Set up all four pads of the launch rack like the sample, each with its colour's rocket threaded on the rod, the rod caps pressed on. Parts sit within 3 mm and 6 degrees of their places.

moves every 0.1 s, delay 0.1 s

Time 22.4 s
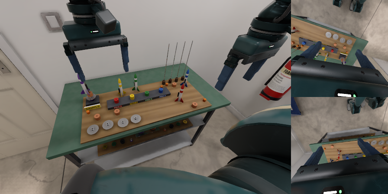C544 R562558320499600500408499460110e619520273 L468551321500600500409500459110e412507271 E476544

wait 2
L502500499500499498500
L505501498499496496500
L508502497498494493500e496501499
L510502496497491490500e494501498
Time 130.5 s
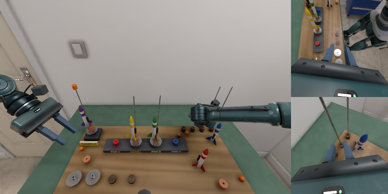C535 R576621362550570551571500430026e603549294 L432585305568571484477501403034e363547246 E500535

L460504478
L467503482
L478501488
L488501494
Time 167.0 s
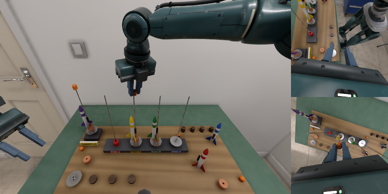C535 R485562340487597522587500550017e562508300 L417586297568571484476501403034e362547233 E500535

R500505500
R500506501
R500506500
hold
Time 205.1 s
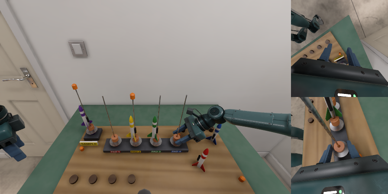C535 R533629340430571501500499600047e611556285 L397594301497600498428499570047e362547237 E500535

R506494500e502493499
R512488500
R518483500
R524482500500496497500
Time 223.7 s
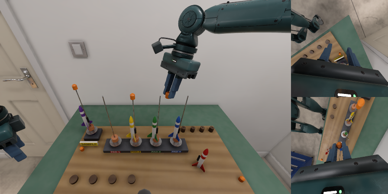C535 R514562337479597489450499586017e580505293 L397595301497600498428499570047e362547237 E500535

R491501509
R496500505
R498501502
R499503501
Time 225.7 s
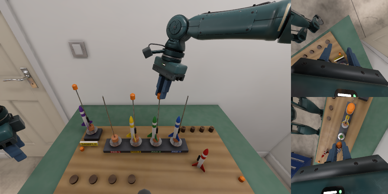C535 R509566340479597489450499586017e577507296 L397595301497600498428499570047e362547237 E500535

R501506500
R501508501499500499500
R501511500e497501501
R501513500
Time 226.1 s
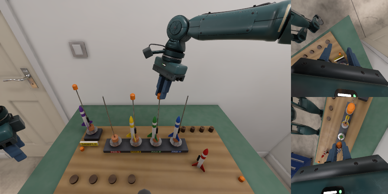C535 R509566340478597489450498587017e577507296 L397595301497600498428499570047e362547237 E500535

R502515500
R502516500498500498500
hold
hold
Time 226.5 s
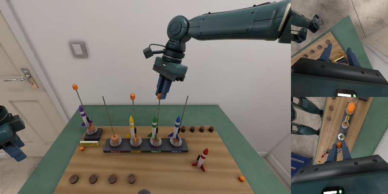C535 R509566341478597489450499587017e576507296 L397594301497600498428499570047e362547238 E500535

R501512500499500499500
R501508500500500499500
R500504500500500498500
R500501500500500497500
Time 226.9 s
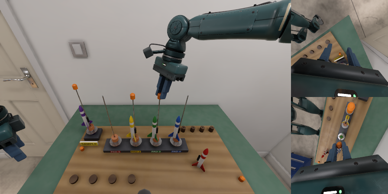C535 R509566340479597489450499587017e576506296 L397594301497600498428499570047e362547237 E500535

R500500500501500497500
R501500500501500497516
hold
R500500500
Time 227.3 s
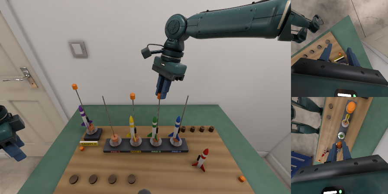C535 R510566340482598490450500587027e575506296 L397594301497600498428499570047e362547237 E500535

hold
hold
hold
R500494500
R501487499
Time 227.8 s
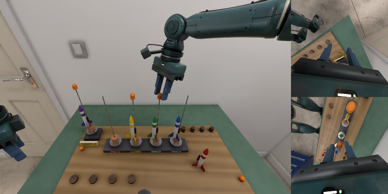C535 R510566340482598490450500587033e575505295 L397594301497600498428499570047e362547237 E500535

R504483497
R510482494
R522487486e521491485
R534494478e534494479
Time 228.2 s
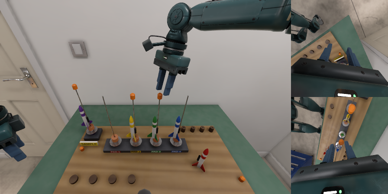C535 R513558338482598490450500587033e580502291 L397594301497600498428499570047e362547237 E500535

R541500474499500501500e542500476
R544506473499500502500e545505473
R544512473e545511472
R543516474e545523475
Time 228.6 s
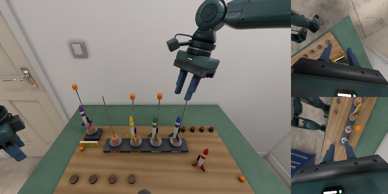C535 R531559327480597490450499587033e599504280 L397594301497600498428499570047e362547237 E500535

R543520476500500501500
R542524478
R541527480
R540529481499499500500
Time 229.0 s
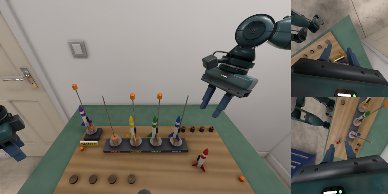C535 R552570316479597490450498587033e616517268 L397594301497600498428499570047e362547237 E500535

R540530483e528537472
R541530484e525539470
R543529484e521540467
R543527484
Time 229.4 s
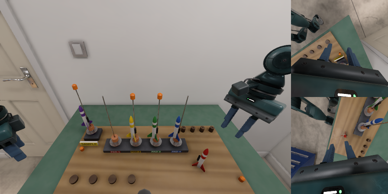C535 R567582309479597489450499586033e627534255 L397594301497600498428499570047e362547237 E500535

R541524486
R538520487
R529514490
R518508494
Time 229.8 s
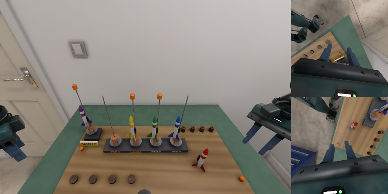C535 R585592303479597489450499587033e631545242 L397594301497600498428499570047e362547237 E500535

R508504498
hold
hold
hold
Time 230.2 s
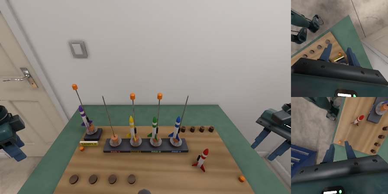C535 R588594302479597488450500586033e631546240 L397594301497600498428499570047e362547237 E500535

B499499500
B499495500
B498488500
B497481499
B496476499
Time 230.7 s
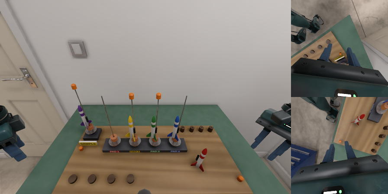C535 R588593302479597488450500586033e633546240 L397594301497600498428500570047e364547237 E500535

B495472499
B494469499
B494466499
B494465499
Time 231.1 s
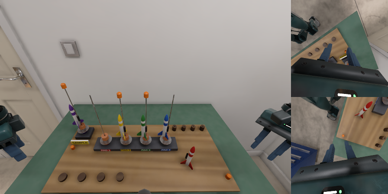C535 R588594302479597488450500586033e633546240 L397594301497600498428499570047e364547237 E500535

B494465499
B494467499
B494470499
B495474499
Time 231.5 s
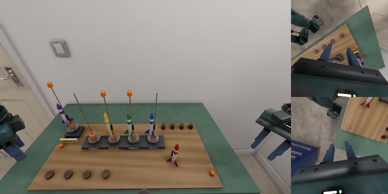C535 R588594302479597488450500586033e633546240 L397594301497600498428499570047e363547237 E500535

B496478499
B497483499
B498489499
hold
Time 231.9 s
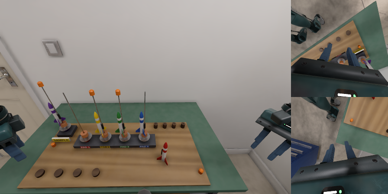C535 R588594302479597488450499586033e631546240 L397594301497600498428499570047e362547237 E500535

hold
hold
hold
hold
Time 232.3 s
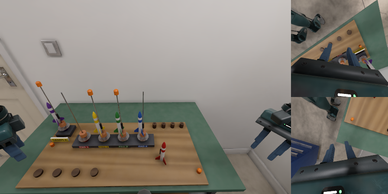C535 R588594302479597488450500586033e631546240 L397594301497600498428499570047e362547237 E500535

hold
hold
L507501502
L515501504500501500500
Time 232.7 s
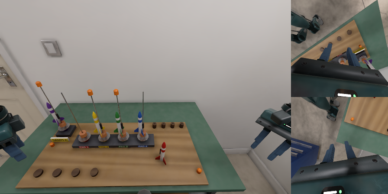C535 R588594302479597488450500586033e631546240 L398594301497600498428499570047e362547238 E500535

L528503507500505500500
L540504510499509501500
L548504512499515502500
L551504512499521502500
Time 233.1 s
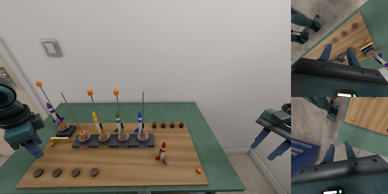C535 R588594302479597488450500586033e631546240 L414596305495600498439499579047e365546253 E500535

L551504512498525502500e521494553
L551503511498527502500e527495554
L552502511499528503500e532497553
L553503510500528503500e536498550
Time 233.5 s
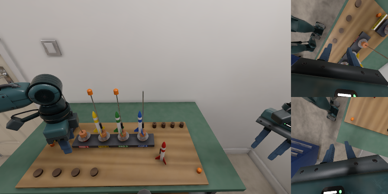C535 R588594302479597488450500586033e631546240 L437597311490599498474499597047e376544277 E500535

L552503509500527502500e540497545
L552502509500527502500
L553502509500527503500
L553503508501526503487
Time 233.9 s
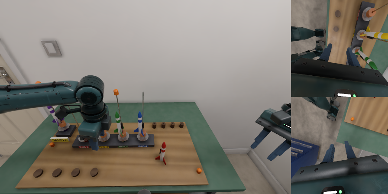C535 R588594302479597488450500586033e631546240 L460598315485599503515500599047e395543296 E500535

L554504508501526502500
L554504507501527502500e550497523
L553504507502527502500
L553505507502527502500
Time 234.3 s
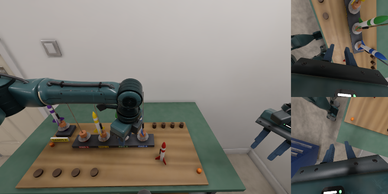C535 R588594302479597488450500586033e631546240 L483600318484598511553499585034e417542306 E500535

L554507507502528502500
L553509507503526501500
L549512506502521501500
L543514506502515501500
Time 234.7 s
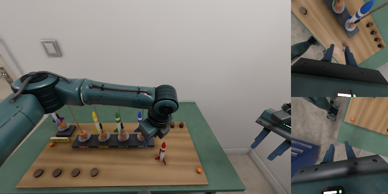C535 R588594302479597488450500586033e631546240 L506604321486597519580500559034e439545310 E500535

L531512505501508500500
L518509503501503499500e515503499
L507505502e506500500
L502502501500500499500e502499499
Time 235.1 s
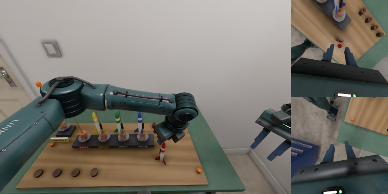C535 R588595302479597488450500586033e631546240 L515609322487597522585499553034e448547309 E500535

hold
hold
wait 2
L500499500
hold
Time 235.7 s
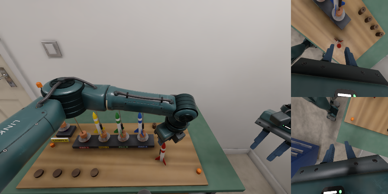C535 R588595302479597488450500586033e631546240 L516609322488597521585499553034e448547309 E500535

hold
hold
L499505500
L499510500
L500517500
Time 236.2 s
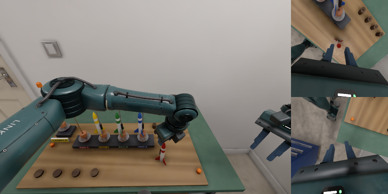C535 R588595302479597488450500586033e631546240 L515610322488597521585499553034e447548309 E500535

L501521500
L501522500
L500521500
L500518500500501500500
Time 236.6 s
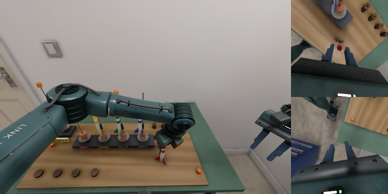C535 R588595302479597488450500586033e631546240 L515619322488597521585499553034e448553309 E500535

L500513500
L500507500
hold
hold
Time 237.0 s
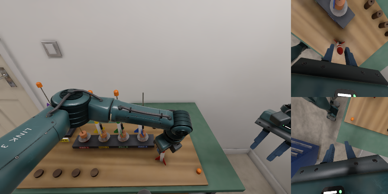C535 R588595302479597488450500586033e631546240 L515624322488597521585499552034e449555309 E500535

L500500500500500500481
hold
hold
hold
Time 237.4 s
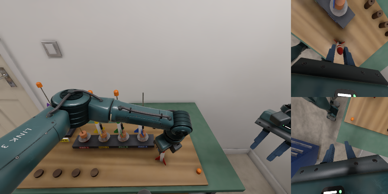C535 R588595302479597488450500586033e631546240 L515624322488597521585499552018e449555309 E500535

L500500500500500500496
hold
hold
L500493500
L499485500500499500500
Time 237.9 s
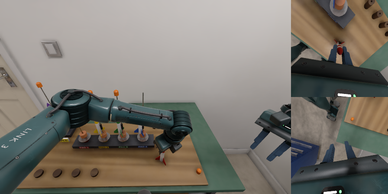C535 R588595302479597488450500586033e631546240 L515623322488597521585499552016e449555309 E500535

L498472499500495500500
L495462498500490500500
Re500501500 L491455497500481500500e496476501
L487454496500472500500e495474500
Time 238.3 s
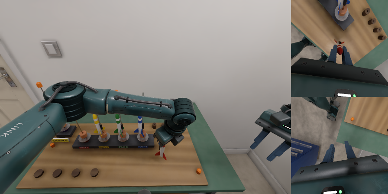C535 R588594302479597488450500586033e631546240 L513608322485597519576499565016e447547309 E500535

L485457496500466500500e495476499
L485462496500464501500e495471497
L485465496499463501500e496467496
L485466496499463500500e492468495
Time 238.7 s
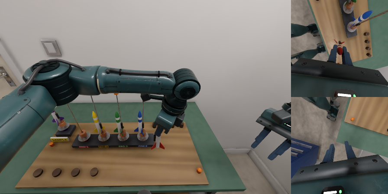C535 R588593302479597488450500586033e631546240 L507589320478597508533499595016e444533308 E500535

L483467497500463500500e489467493
L483467498500463501500e488468491
L483467499500463500500e486475492
L483468499500463500500e484481493
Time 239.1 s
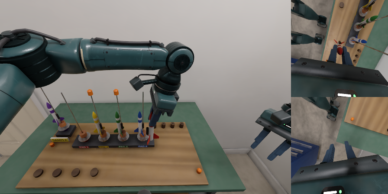C535 R588594302479597488450500586033e631546240 L499573318478597493471500596016e439520305 E500535

L482469500500463500500e484475489
L482469501500463500500e483474487
L482470502500464500500e482481489
L482471504499464500500e481486491
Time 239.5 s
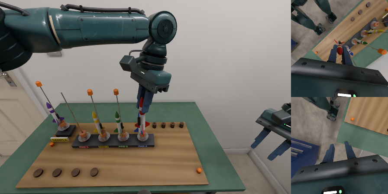C535 R588593302479597488450500586033e631546240 L492561319484597484429500571016e431511300 E500535

L482473505499463500500e481487490
L481474506500463501500
L481475508500464501500
L482476509500464500500
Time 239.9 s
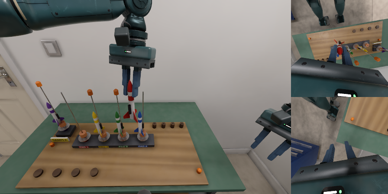C535 R588594302479597488450500586033e631546240 L484549321495597477403501523016e423506295 E500535

L482479510500463500500e482490488
L482480511500463500500e484489487
L482481513500464500500e485491488
L481482514500464500500e484496491
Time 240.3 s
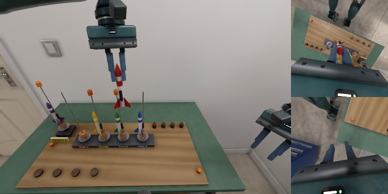C535 R588594302479597488450500586033e631546240 L476540326509597477405501468016e415502290 E500535

L481485515500463500500
L481487517500463500500
L481489518500464500500
L481490518500464501500
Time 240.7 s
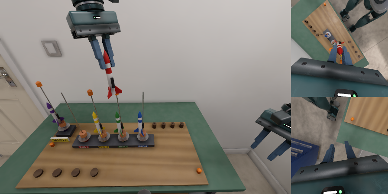C535 R588594302479597488450500586033e631546240 L466534334521597486441501419016e409501286 E500535

L479491520500463501500e492494489
L476493522500464500500e493494490
L472495526500467500500
L468498529500472500500
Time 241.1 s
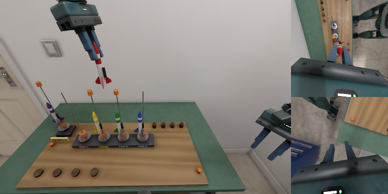C535 R588594302479597488450500586033e631546240 L457531343525597497484501401016e406499283 E500535

L464504529500482500500
L461508528501492500500
L458513525e496512508
L456517522e496513508
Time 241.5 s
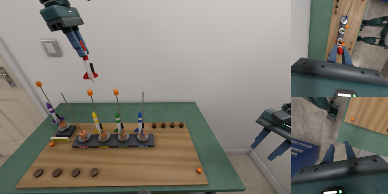C535 R588594302479597488450500586033e631546240 L440534355526597502501501400016e404503285 E500535

L454521515500500500500e490514505
L453523508e484514500
L455521500
L460519495
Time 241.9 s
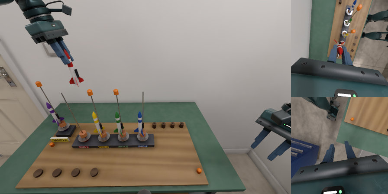C535 R588594302479597488450500586033e631546240 L419544359526597501502501400016e398510286 E500535

L471513493
L483508494
L493503497500500501500
hold
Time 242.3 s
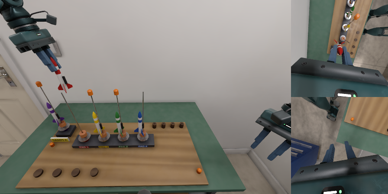C535 R588594302479597488450500586033e631546240 L410548356525597502501501400016e392512283 E500535

L500500500
hold
L500500499
L501501493
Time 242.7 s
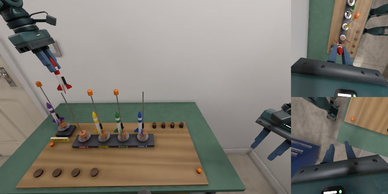C535 R588594302479597488450500586033e631546240 L410548356525597501501501400016e392512282 E500535

L502501486
L502501478500499500500
L502502475e481498476
L501502480e486498481
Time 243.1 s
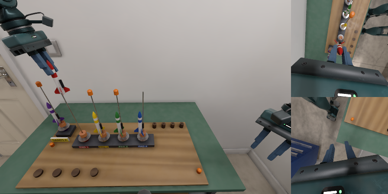C535 R588594302479597488450500586033e631546240 L411549348525597502502501400016e385512275 E500535

L501501488500500500496
L500501494500500500508
L500501497
L500502499
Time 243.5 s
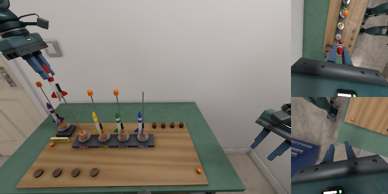C535 R588594302479597488450500586033e631546240 L412549344525597502502502400016e382512271 E500535

L500504500
L500506500
L500506500
hold
